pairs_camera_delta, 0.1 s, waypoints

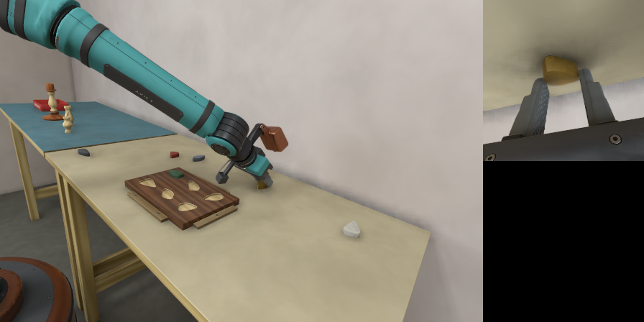R 67 56 761, 44 53 72, -69 -31 65, 33. Camera 327, 9 -94 -34

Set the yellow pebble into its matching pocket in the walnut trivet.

position x=-1 y=-9 z=-6 rotation rx=-0.2 ry=+0.5 rz=+0.3 grip=-3
